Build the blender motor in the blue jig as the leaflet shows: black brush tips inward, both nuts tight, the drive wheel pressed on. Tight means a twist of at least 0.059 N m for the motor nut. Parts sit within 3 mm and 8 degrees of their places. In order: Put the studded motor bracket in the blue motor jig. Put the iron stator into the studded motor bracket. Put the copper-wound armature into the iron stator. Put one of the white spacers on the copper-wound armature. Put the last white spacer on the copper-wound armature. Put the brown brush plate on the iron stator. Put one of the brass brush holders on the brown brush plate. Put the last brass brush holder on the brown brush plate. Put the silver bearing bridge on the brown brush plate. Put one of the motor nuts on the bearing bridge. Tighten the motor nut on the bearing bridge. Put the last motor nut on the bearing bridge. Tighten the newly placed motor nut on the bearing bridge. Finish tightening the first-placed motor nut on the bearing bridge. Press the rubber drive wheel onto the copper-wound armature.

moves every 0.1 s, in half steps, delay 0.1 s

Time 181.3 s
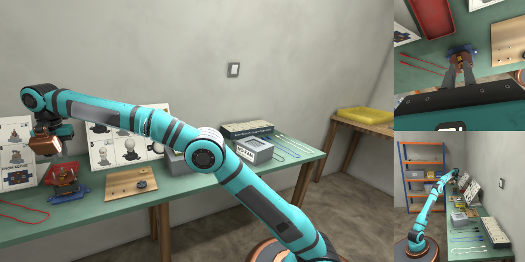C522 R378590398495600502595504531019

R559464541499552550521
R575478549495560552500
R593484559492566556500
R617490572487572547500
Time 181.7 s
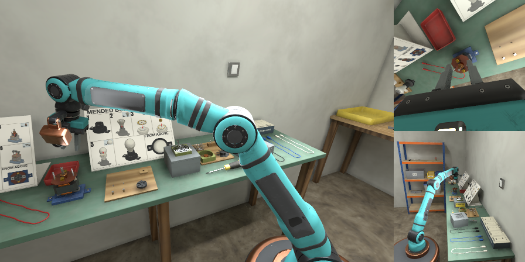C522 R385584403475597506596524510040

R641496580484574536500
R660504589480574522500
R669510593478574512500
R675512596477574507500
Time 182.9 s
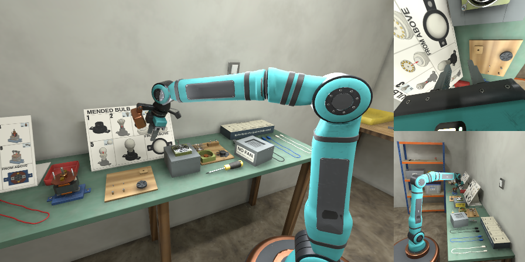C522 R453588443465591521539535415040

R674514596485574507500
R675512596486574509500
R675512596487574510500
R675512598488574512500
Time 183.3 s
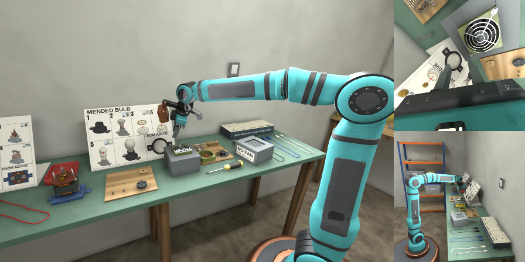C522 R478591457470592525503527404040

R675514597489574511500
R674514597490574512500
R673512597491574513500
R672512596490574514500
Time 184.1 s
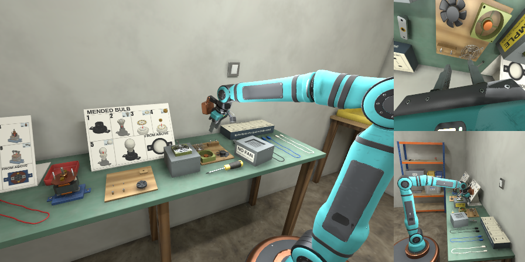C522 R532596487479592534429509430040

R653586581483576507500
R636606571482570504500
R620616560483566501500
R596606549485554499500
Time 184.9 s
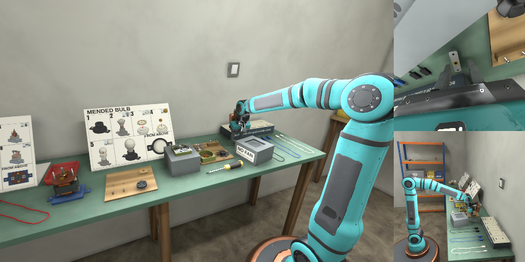C522 R565621504494596528402499482040

hold
hold
hold
hold
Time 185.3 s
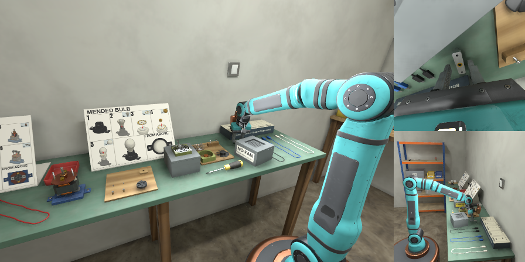C522 R566622505495596527401499483040

hold
hold
hold
R499498496
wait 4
R500502502502502500500
R497508506
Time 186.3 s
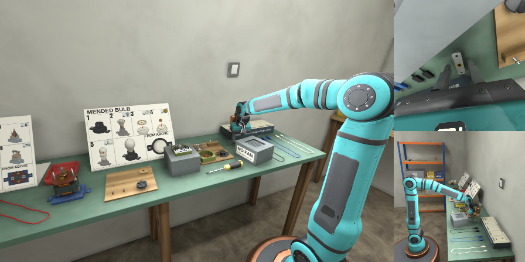C522 R565623505495596527401500483040

R497516508
R499518506500502498500
R499514504
hold
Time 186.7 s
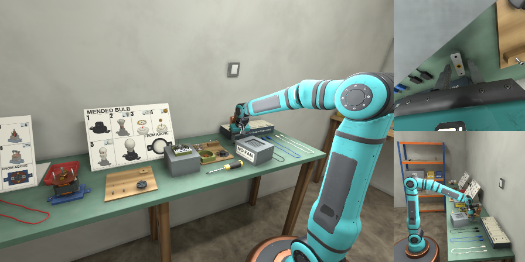C522 R565625506495596528401500484040

hold
R500498498500500500460
R500498498
hold
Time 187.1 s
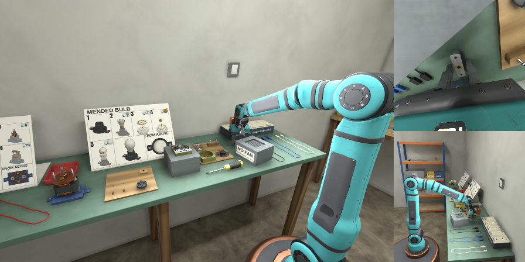C522 R565626506496596527401500485019

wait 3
R500482498
R497462495502498500500
R481430489504492503500
R463404476507484505500
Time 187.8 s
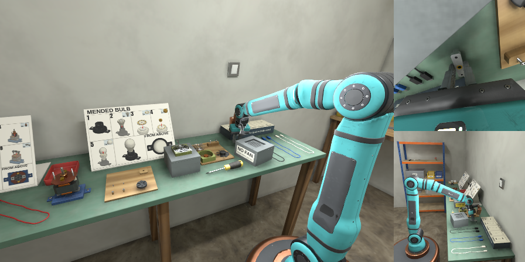C522 R565623506496596528401500484019

R439380464511474506500
R417366452515464507500
R396364440515458507500
R380374431515456506500
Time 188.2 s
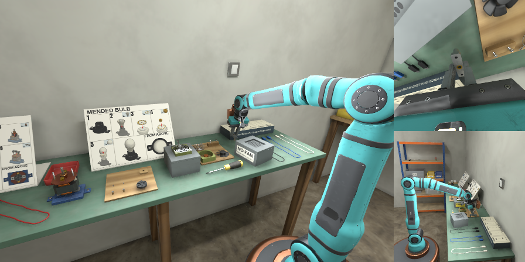C522 R558609502491595531403499474019

R367396418511454504500
R353422410508454501500
R346446405504454500500
R340466401501456498500
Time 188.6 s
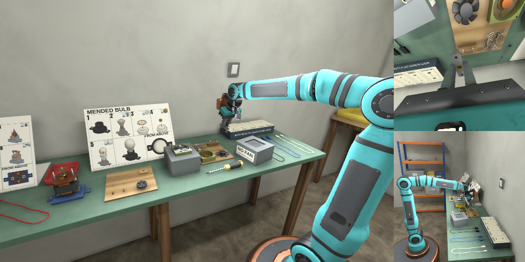C522 R540593492482592535412500453019

R337478398499456497500
R336484397499458497500
R335484396500458497500
R336486396501458498500
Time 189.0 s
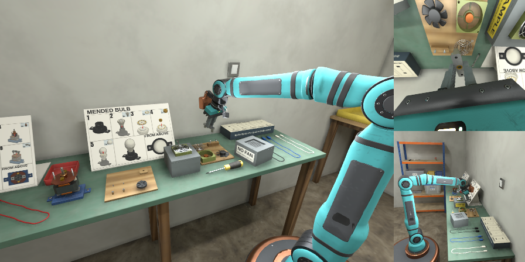C522 R516588478477592531424503435019

R336488396501456499500
R336488396501456499500
R336486395502456499500
R335486396502456499500
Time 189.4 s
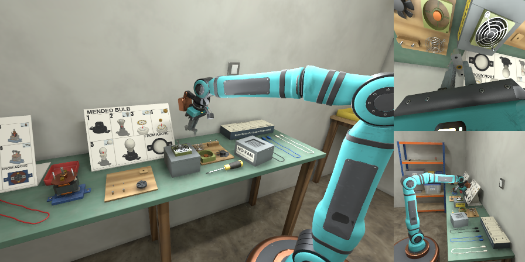C522 R492586463472592526440505420019

R335486396503458501500
R337488397503458501500
R337488398505458502500
R336486397505456502500
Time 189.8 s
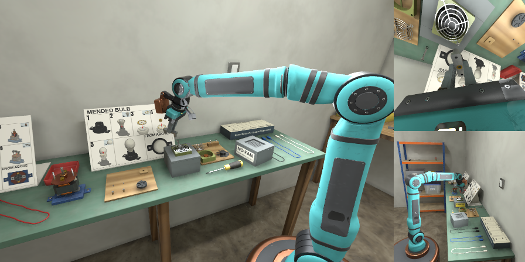C522 R465584446467592521461507408019

R337486397505456502500
R337486396505456503500
R337486397505458503500
R337486398505458503500
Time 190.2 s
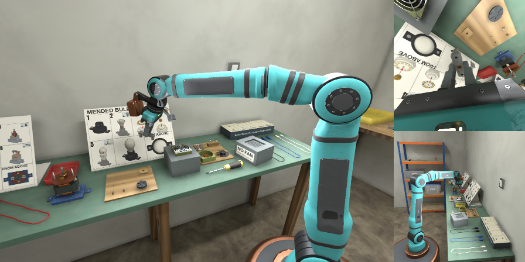C522 R441582431463592516482510402019

R336486398507458505500
R337486398507458505500
R337488398506458504500
R338490398506458502500
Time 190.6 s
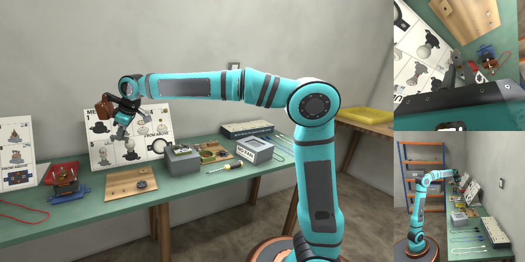C522 R417580417459591511503513401019

R339496397500458494500
R344504397494458485500
R360516402486460475500
R378530412480464471500
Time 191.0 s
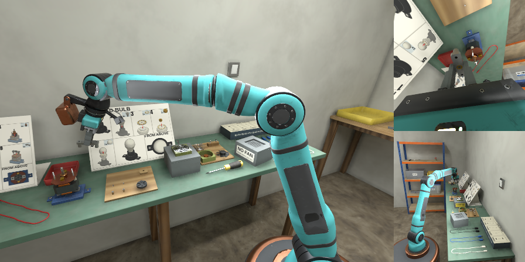C522 R396579403460591505521514403019

R412550434482474476500
R445566456487482483500
R474572479
R491564490
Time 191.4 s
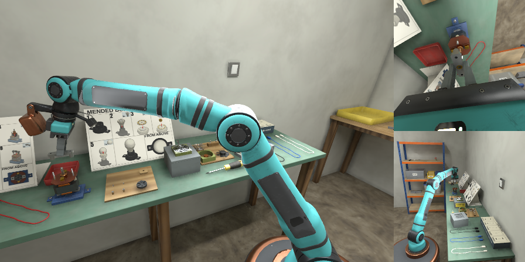C522 R380586392472596492537503407019

R497546497
hold
hold
hold
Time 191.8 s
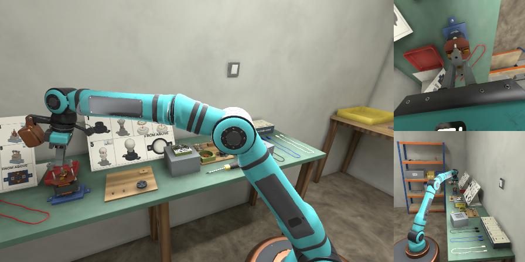C522 R379594391474596489539500408019

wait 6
R504496500
R506494502
hold
R506494502
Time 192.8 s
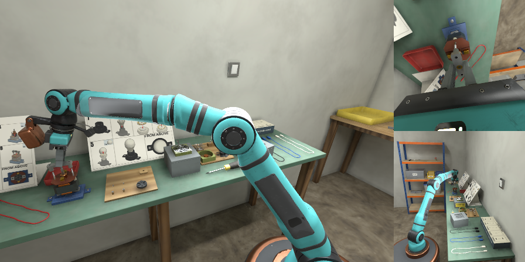C522 R379595391474596490539500408019

hold
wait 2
R502498501499498497500
R502500501
R502502501
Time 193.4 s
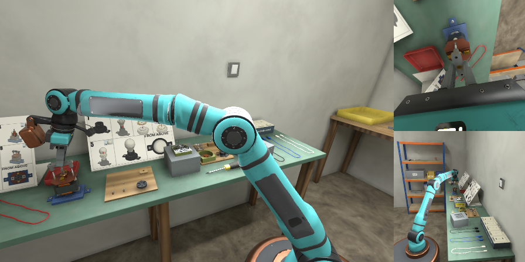C522 R379594391474596489539500408019

R502504501
R503504499
R503506499
R503506499
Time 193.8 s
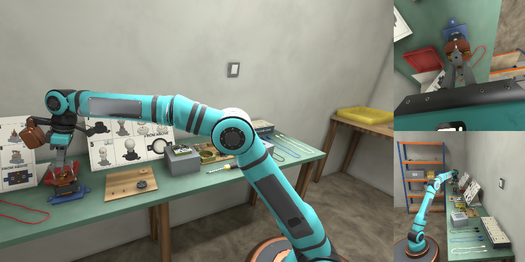C522 R379596391476596489540500408019

R502506501
R504506502
R504508502
R504510500
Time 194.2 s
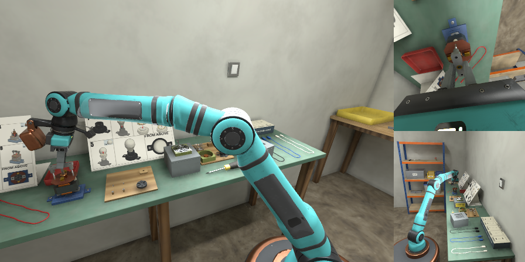C522 R379597391475596489540500408019

R503508499
hold
hold
hold
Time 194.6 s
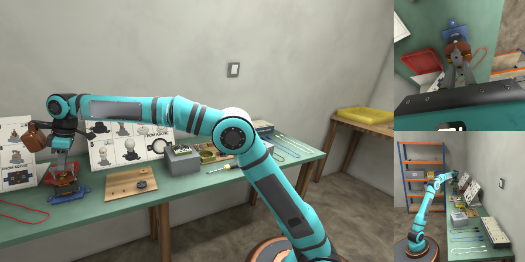C522 R379599391476596489540500408019

hold
R504508500
R504518500
R504528500
R502530501
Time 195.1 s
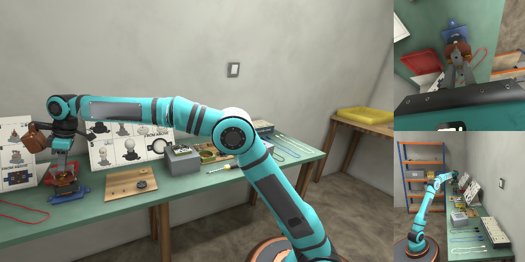C522 R379600391475596489540500408019

R502522501
hold
hold
R504498500
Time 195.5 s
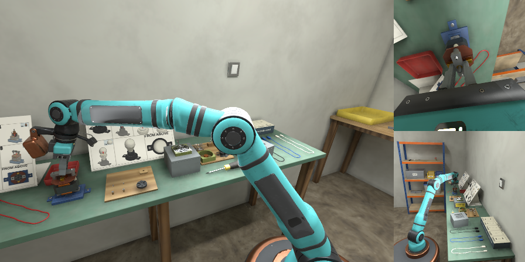C522 R379604391475596489540500408019

hold
hold
R503498499500500500515
R503498499500500500509
hold
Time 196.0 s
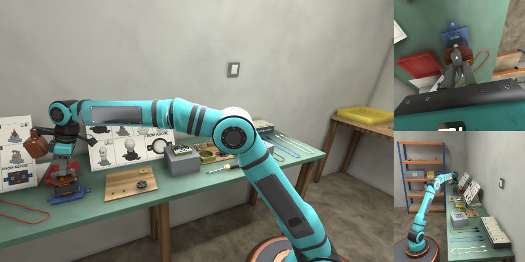C522 R379604391475596489540500408028

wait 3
R504478502
R504456502
R504424502500498500500
R509402500504492502500
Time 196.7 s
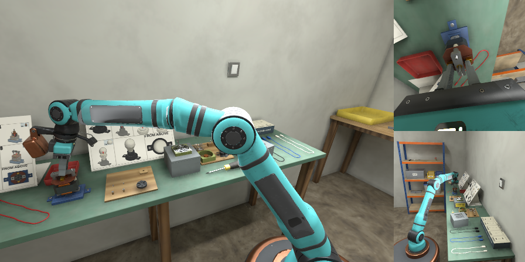C522 R379602391475596489540500408028

R533418499514466504500
R561450501525438507492
R586496501536406508500
R600534503541386505500
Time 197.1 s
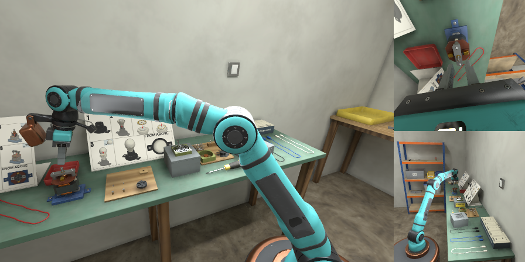C522 R383591392475596491555507417020

R602560502542374501500
R602572502540368495500
R605584501535366488500
R610592501531370482500
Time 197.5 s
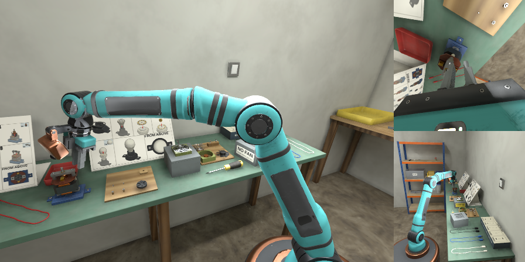C522 R396598392477597496589520460020

R615604499522386474500
R612606499514408469500
R597592499509434471500
R576572500504456474500
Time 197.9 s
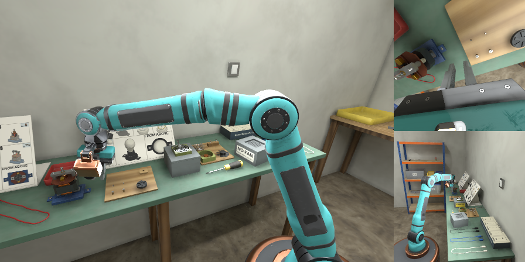C522 R412613392489599499597511522020

R548544501
R526522499500488489500
hold
hold
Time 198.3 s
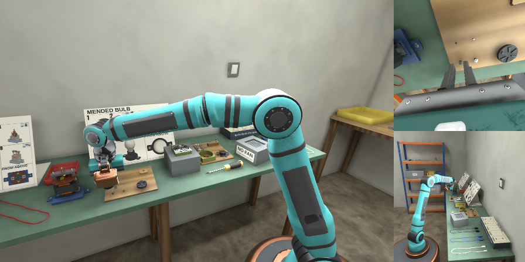C522 R421622392499600500592501540020

hold
hold
hold
R503504499
R503512499501502503500
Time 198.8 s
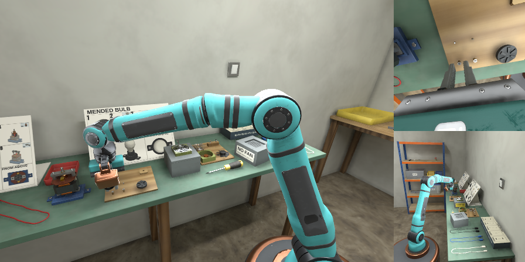C522 R421623392501600500591499540020

R503520499
R504522500
R504516500
hold
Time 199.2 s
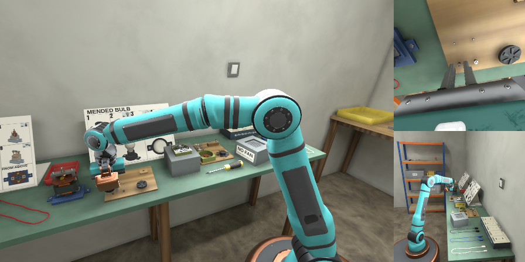C522 R421626392500600500592500540020

R502502501
R502498501500500500497
R502498501500500500508
R503498499500500500508
